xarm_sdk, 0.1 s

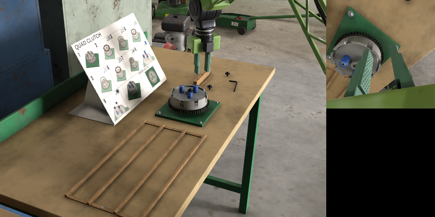R 962 -79 116, -1 1 -100, -7 -100 -1, 31. Base. Camera -248 809 765, 76 -45 -47, -51 -86 1
arm.set_servo_cartesian([961.8, -79.2, 115.7, -179.7, 0.4, -4.1])
arm.set_gripper_position(255)
base.move(0.0, 0.0, 0.0)

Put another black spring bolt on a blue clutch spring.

arm.set_servo_cartesian([990.1, -117.5, 93.0, -180.0, -0.1, 4.8])
